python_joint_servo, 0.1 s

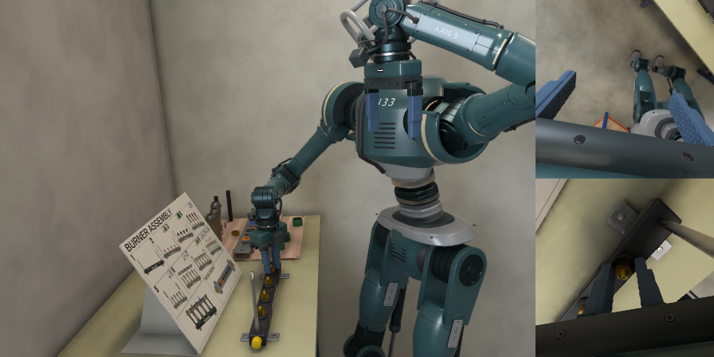R joints 33 33 -57 108 -134 100 125, 375 -150 44, -3 -4 -100, -93 -38 4, 26. L joints 146 71 -103 119 127 -115 54, 290 308 475, 1 0 -100, 0 -100 0, 110. Torso joints 478. Base. Camera 842 1045 615, -36 -90 -24, -92 39 -8
right.servo_j([0.583, 0.583, -0.995, 1.878, -2.338, 1.748, 2.184])
right.gripper.move(0.026)
left.servo_j([2.557, 1.231, -1.803, 2.070, 2.217, -2.012, 0.950])
left.gripper.move(0.110)
torso.move(0.478)
base.move(0.000, 0.000, 0.000)

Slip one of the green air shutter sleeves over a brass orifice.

right.servo_j([0.603, 0.589, -0.992, 1.902, -2.314, 1.772, 2.199])
left.servo_j([2.556, 1.232, -1.803, 2.071, 2.217, -2.011, 0.950])
